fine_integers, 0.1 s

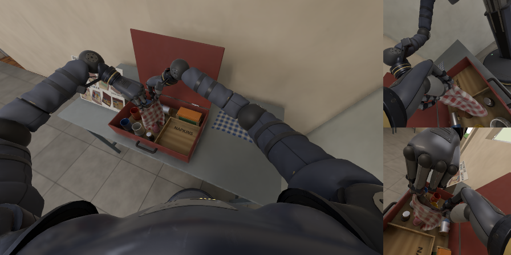R 587 154 268, -3 21 -98, 51 84 17, 0, tips 14 40 125, 25 48 125, 6 50 126, -10 43 56, -22 42 51. L 507 195 296, 1 -20 -98, 45 88 -18, 0, tips 14 -41 124, 25 -48 125, 6 -43 123, -10 -43 56, -22 -42 51. Base. Head -3 58. Camera 119 -3 727, 53 -3 -85, -5 -100 0
58726,15390,26837,-8039,-29310,-3034,0,1412,3986,12483,2508,4833,12513,602,4968,12622,-1044,4278,5607,-2190,4163,5102,50685,19546,29573,7047,29901,-2998,0,1433,-4130,12355,2467,-4815,12506,568,-4259,12301,-1003,-4271,5567,-2182,-4157,5074,0,0,0,-526,10134

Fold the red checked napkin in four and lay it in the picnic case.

58423,14925,26916,-8044,-29310,-3035,0,1956,7684,10490,1805,3136,11677,412,3038,11412,-1012,4235,5626,-2123,4078,5158,50375,18982,29653,7050,29906,-3001,40,1936,-7331,10640,1801,-3162,11641,378,-3133,11529,-1050,-4221,5607,-2133,-4137,5134,0,0,0,-525,10108
